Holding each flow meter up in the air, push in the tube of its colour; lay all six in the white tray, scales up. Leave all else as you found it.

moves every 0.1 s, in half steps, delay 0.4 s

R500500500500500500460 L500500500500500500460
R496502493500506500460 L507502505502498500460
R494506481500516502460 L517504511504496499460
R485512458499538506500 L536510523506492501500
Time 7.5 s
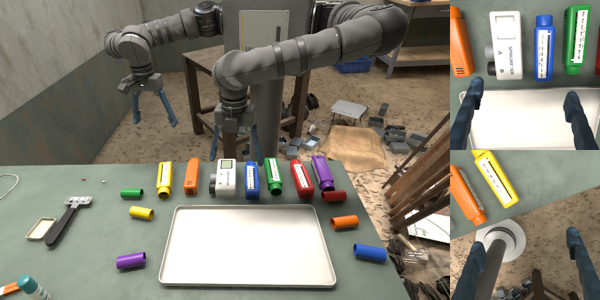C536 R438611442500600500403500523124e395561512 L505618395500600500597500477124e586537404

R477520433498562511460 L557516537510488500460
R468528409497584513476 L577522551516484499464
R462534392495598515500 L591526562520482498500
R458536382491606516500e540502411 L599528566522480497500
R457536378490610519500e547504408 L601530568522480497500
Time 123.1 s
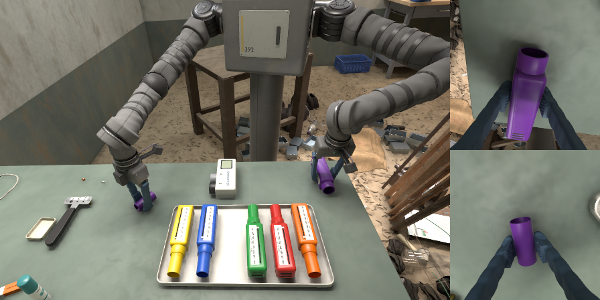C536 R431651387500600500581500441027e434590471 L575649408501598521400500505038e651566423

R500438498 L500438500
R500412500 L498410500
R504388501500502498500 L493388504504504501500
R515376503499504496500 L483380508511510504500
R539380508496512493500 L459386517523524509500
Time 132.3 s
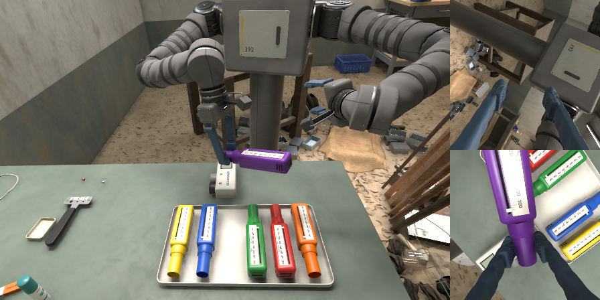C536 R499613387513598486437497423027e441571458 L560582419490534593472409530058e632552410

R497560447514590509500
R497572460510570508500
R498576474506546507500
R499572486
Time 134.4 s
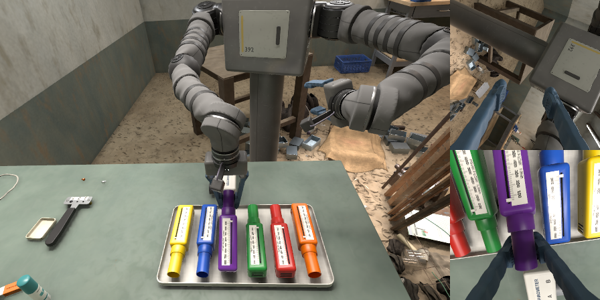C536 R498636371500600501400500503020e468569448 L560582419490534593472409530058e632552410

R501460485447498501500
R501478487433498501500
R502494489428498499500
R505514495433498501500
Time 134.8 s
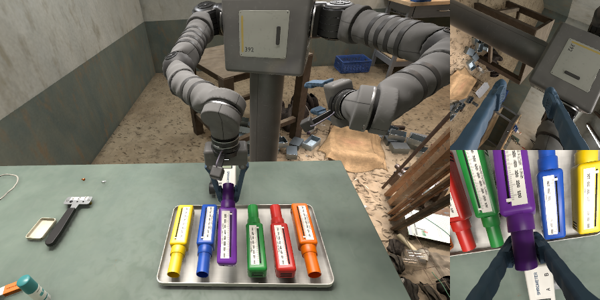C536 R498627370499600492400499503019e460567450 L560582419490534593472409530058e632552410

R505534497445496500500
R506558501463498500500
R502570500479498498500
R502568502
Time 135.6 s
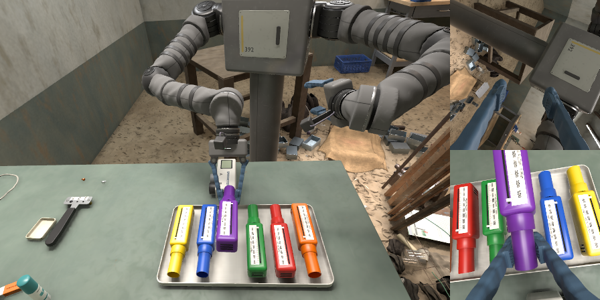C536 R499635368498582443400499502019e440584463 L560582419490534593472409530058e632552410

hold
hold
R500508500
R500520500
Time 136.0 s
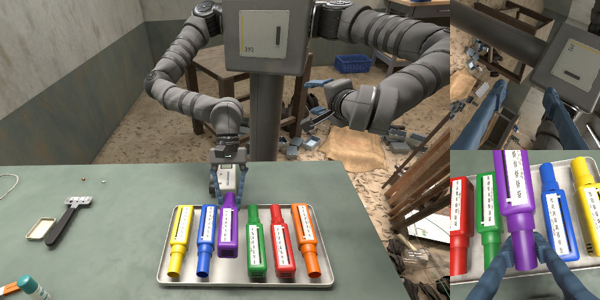C536 R499639368498582443400499502019e440586464 L560582419490534593472409530058e632552410

R500540502500498500500
R500554502
R500560502498496500500
R500558502
R498544500
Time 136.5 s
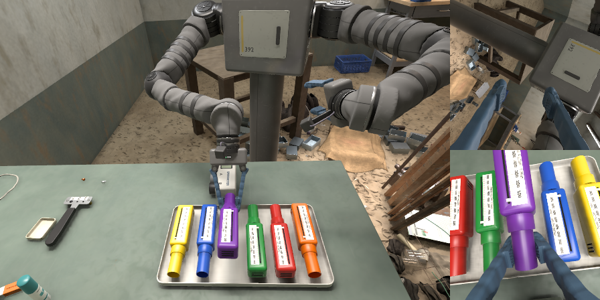C536 R499641368498582443400499502019e441587465 L560582419490534593472409530058e632552410

R500528500500500500510
R498524502
R498524502502500502500
hold
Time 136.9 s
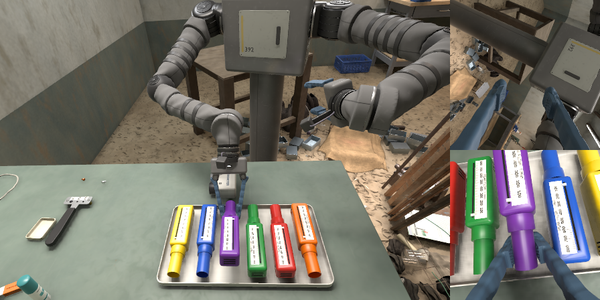C536 R499649368499582443400499501019e442591466 L560582419490534593472409530058e632552410

hold
hold
R501520504
R501516504502500502510
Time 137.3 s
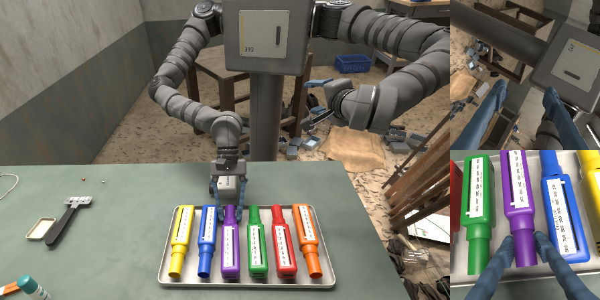C536 R498649368499581442400499500029e442591467 L560582419490534593472409530058e632552410

hold
hold
R503516503
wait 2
R503514503
R503502503e499492496
R503486503502500502540 L500500500500500500540
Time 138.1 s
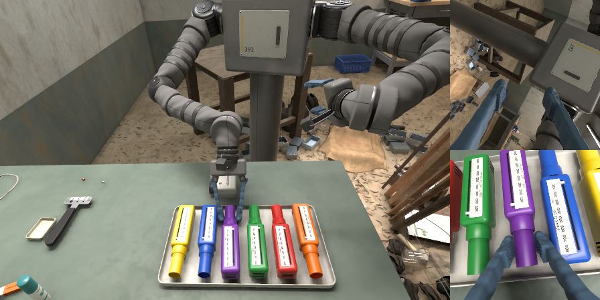C536 R498649368499581442400499500038e442591467 L560582419490534593472409530058e632552410

R503452505502500502540 L500500500500500500540
R502416510500500500540 L500500500500500500540
R497382523500500500540 L500500500500500500540
R495370542500500500531e456442497 L500500500500500500540
R492370559e451436502 L500500500500500500540
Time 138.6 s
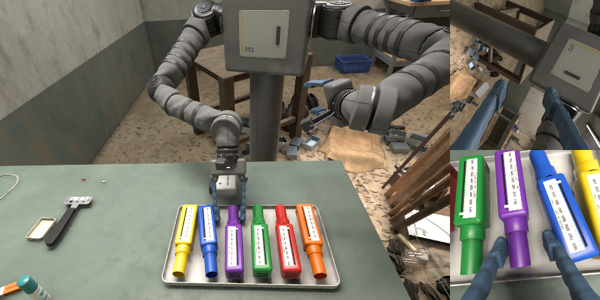C536 R499648369499582443400499500078e441590466 L560582419490534593472409530058e632552410

R493378571 L500500500500500500528
R492402565
R495428550
R496458529
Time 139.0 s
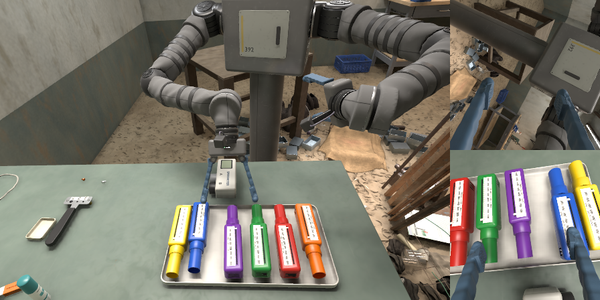C536 R498629374499581442400499500124e435582465 L560582419490534593472409530101e632552410

hold
R499492506
hold
hold
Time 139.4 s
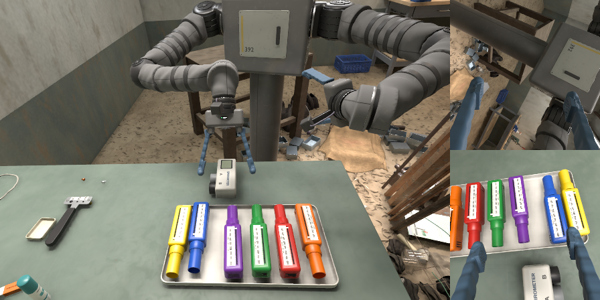C536 R498616382499581442400499500124e430575467 L560582419490534593472409530124e632552410

hold
hold
hold
hold
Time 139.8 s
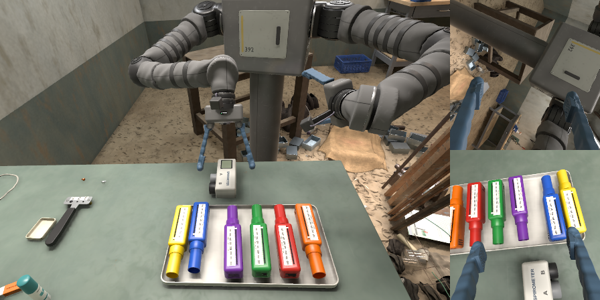C536 R497615383499582442400499500124e429574467 L560582419490534593472409530124e632552410

hold
hold
hold
hold
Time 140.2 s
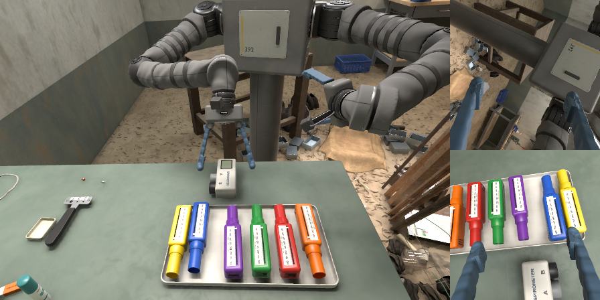C536 R497615383499582442400499500124e430574467 L560582419490534593472409530124e632552410

hold
hold
hold
hold
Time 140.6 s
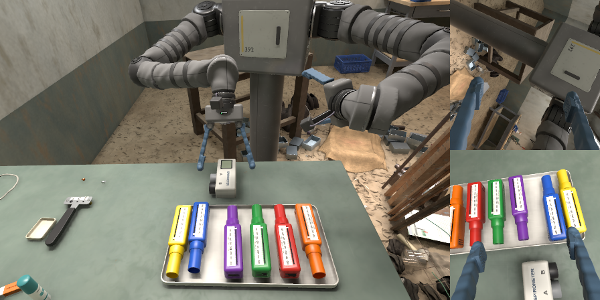C536 R497615383499582442400499500124e430574467 L560582419490534593472409530124e632552410

done
